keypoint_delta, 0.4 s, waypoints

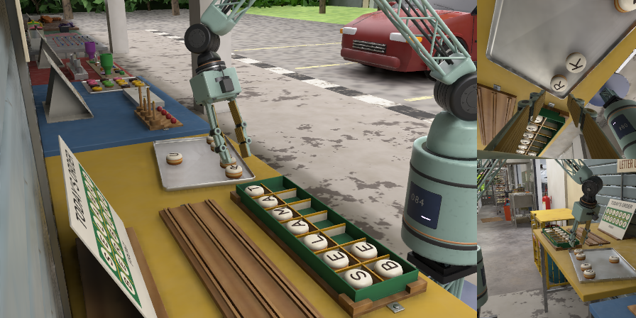R -14 456 1231, 27 91 -32, 76 0 65, 61. Camera 532, 0 36 93, 100 1 0

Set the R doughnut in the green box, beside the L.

R495507506499502503499502503
